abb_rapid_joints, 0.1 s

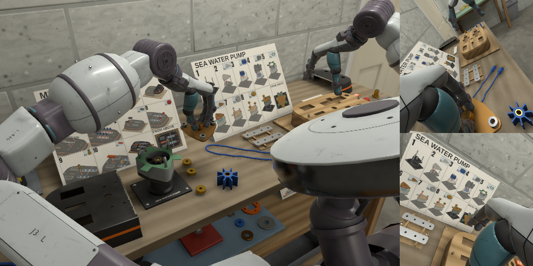R joints 129 74 -60 108 80 -90 32, 701 -440 232, 0 0 -100, 100 0 0, 119, tips 21 -14 152, 30 130 154, 6 130 155. L joints 139 41 -82 105 105 -64 -2, 703 -3 181, 1 -4 -100, -37 93 -4, 14, tips 22 -40 153, 34 -75 155, 9 -74 155. Torso joints 272. Camera -56 305 632, 80 -33 -51, -39 -92 -2
T_ROB_R: MoveAbsJ [129.1,73.7,-60.0,107.7,80.2,-89.6,31.6], vmax, fine, tool0;
T_ROB_R: g_MoveTo 119.0;
T_ROB_R: Set_thumb [21.3,-13.6,151.9];
T_ROB_R: Set_index [29.9,129.6,153.6];
T_ROB_R: Set_middle [5.7,130.2,154.5];
T_ROB_L: MoveAbsJ [139.4,41.0,-81.8,105.1,105.5,-64.1,-2.0], vmax, fine, tool0;
T_ROB_L: g_MoveTo 13.6;
T_ROB_L: Set_thumb [21.8,-40.1,153.1];
T_ROB_L: Set_index [33.7,-74.6,154.7];
T_ROB_L: Set_middle [8.9,-73.7,154.5];
Set_torso [271.9];

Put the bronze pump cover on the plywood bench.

T_ROB_R: MoveAbsJ [129.1,73.7,-60.0,107.8,80.2,-89.6,31.7], vmax, fine, tool0;
T_ROB_R: Set_thumb [21.2,-13.5,151.9];
T_ROB_L: MoveAbsJ [136.3,37.7,-81.7,102.5,107.1,-63.4,-9.6], vmax, fine, tool0;
T_ROB_L: g_MoveTo 0.0;
T_ROB_L: Set_thumb [22.8,-55.1,148.8];
T_ROB_L: Set_index [32.1,-66.8,152.3];
T_ROB_L: Set_middle [8.6,-66.1,151.4];
